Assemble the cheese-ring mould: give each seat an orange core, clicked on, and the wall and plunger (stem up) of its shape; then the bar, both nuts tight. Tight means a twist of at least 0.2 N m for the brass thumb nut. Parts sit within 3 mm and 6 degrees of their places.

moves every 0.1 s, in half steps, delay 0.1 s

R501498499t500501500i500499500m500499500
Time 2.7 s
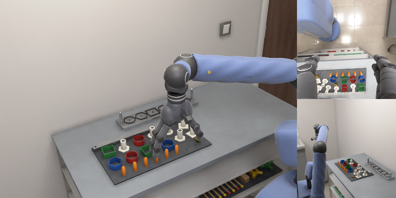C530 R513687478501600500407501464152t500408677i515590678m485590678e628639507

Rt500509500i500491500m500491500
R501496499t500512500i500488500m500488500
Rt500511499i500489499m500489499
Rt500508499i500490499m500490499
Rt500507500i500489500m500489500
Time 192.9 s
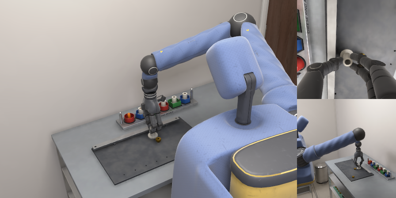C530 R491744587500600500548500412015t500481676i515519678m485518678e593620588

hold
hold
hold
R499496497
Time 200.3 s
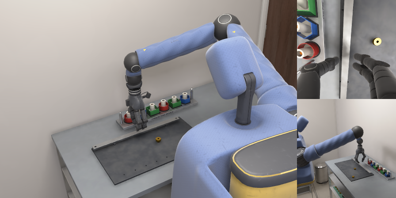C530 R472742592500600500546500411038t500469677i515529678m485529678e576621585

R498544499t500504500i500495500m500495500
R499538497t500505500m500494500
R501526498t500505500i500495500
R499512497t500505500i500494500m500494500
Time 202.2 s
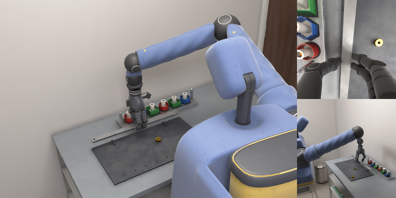C530 R472739593500600500547500412022t500476676i515521678m485521678e576620585

R511430522
R522452541
R535474564e527492502
R543488580500498500500e528498505
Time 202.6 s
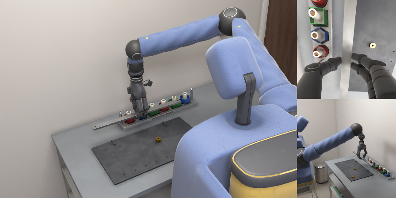C530 R477726601500600500547500412022t500476676i515521678m485521678e582612583

R548494589e527502507
R548492589e523506507
R548492589e519506506
R548492589
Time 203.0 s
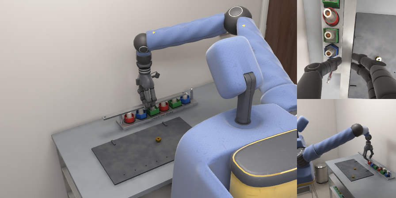C530 R488726621500600499547499412022t500476676i515521678m485521678e588612584

R549490587
R546492583
R540496572
R531502558
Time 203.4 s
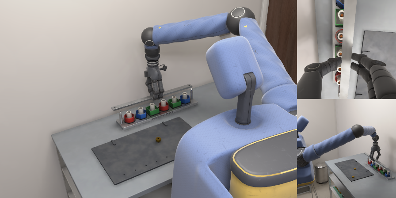C530 R497725640500600499547499412022t500476676i515521678m485521678e591614585

R519510534
R508516512
R502512501
hold
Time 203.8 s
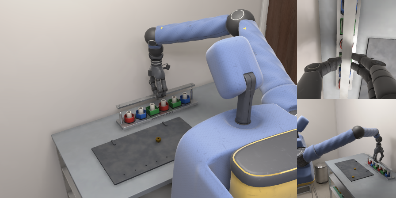C530 R500729645500600499547499412022t500476676i515521678m485521678e591616586

hold
hold
hold
hold
R499500497503498499500
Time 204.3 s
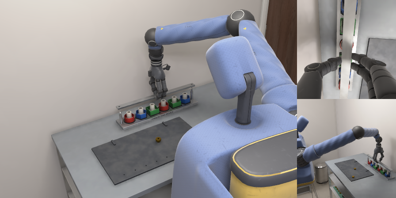C530 R500729645500600500547500412022t500476676i515521678m485521678e591616586

R500504500
R500506500
R500506500501500498500
R499504497
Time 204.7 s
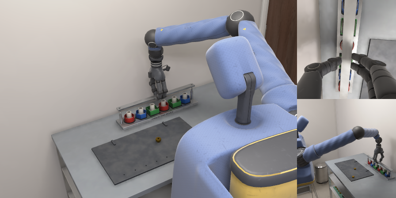C530 R500731645501600501548500412022t500476676i515521678m485521678e590617587

hold
R500498496
R499502497
R499504497
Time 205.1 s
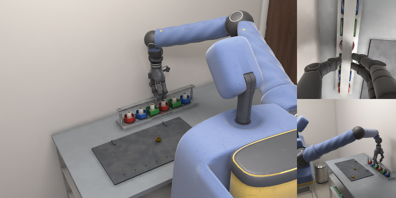C530 R500732645501600501548500412022t500476676i515521678m485521678e590617587

R499504497500498500500
R499502497
R499500497500502500500
R499500497
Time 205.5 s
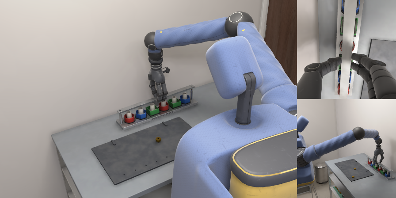C530 R500734645501600501548500412022t500476676i515521678m485521678e590619587

R499502497
R500504496
R502504496
R502504496
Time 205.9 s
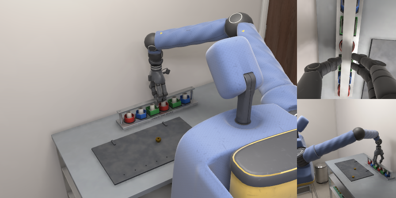C530 R500736645501600501548500412022t500476676i515521678m485521678e590620588

R500500496
R499496497
R497494501
R497496503
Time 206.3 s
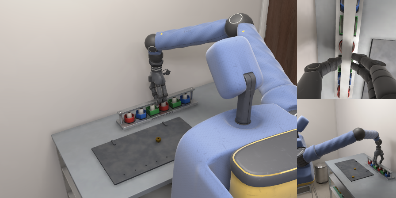C530 R500737645501600501548500412022t500476676i515521678m485521678e590620588

hold
R499498497i500483494e492502499
R500500496
R500502496
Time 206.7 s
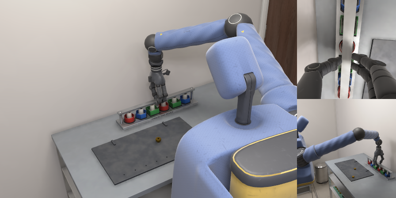C530 R500737645501600501548500412022t500477676i515521678m485521678e589620587

R499504497
R499506497
R499506497
R500506496
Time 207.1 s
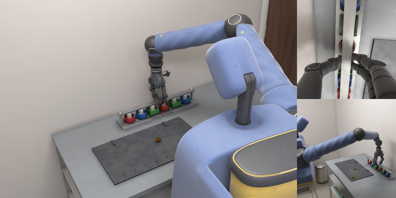C530 R500739645501600501548500412022t500477676i515521678m485521678e589621588

hold
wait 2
R501506498t500511497i500491497m500491498
R501504498t500501500i500499500m500499500
Rt500499500i500501500m500501500
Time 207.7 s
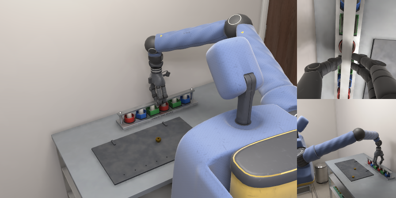C530 R500739645501600501548500412023t500476677i515522678m485522678e589621588

Rt500498500i500502500m500503500
Rt500497500i500503500m500504500
Rt500494500i500507500m500507500
hold
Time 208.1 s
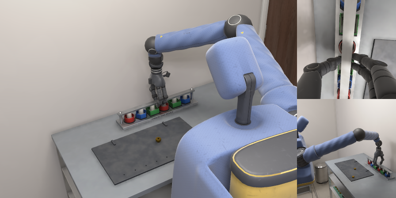C530 R500740645501600501548500412029t500473677i515524678m485525678e589622588

R499494497t500497500
R499480497m500501500
R499466493500498500500t500502500i500499500m500499500
R497454480500490500500
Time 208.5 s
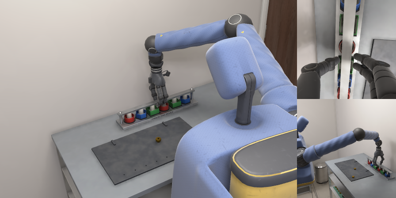C530 R500737645501600501548500413038t500469677i515530679m485529678e590620587

R498454462500482500500
R498470436500474500500
R495488421500468500500
R495502416500464500500e516480493
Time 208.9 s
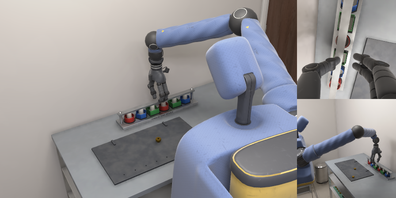C530 R500731633501600501564501423035t500471677i515528678m485529678e595613585

R494504420500464500500
R495506422498464499500
R496510425498464499500
R496512429498462499500
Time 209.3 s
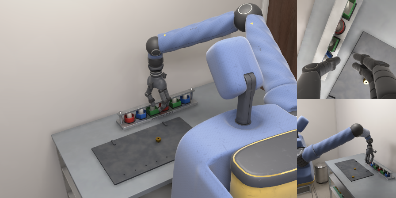C530 R499733617501600502582500443035t500471677i515528678m485528678e598609584

R496512429497462501500
R494512429497464501500
R496512429500464500500e497492497
R495514427500464500500e495492496
